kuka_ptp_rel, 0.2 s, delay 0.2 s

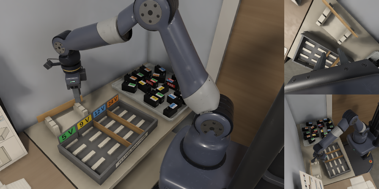R joints -7 40 72 0 69 -34, 566 61 177, -1 -1 -100, 65 -76 0, 40. Torso joints 499. Base. Camera 52 535 705, 35 -71 -62, -89 -46 3

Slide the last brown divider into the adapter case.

PTP_REL {A1 0.29, A2 7.49, A3 -12.84, A4 -0.13, A5 5.45, A6 -11.31}
